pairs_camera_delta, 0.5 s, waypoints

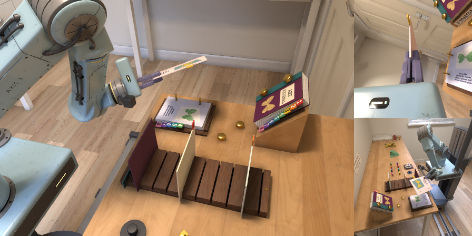R -53 -107 764, 93 -36 4, 34 90 26, 2. Base. Camera 611, -6 -75 -66

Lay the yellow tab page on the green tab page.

position x=-1 y=+38 z=+74 rotation rx=+20.2 ry=+4.8 rz=+17.6 grip=-2 | base forward=+0 left=+0 turn_left=+0.0
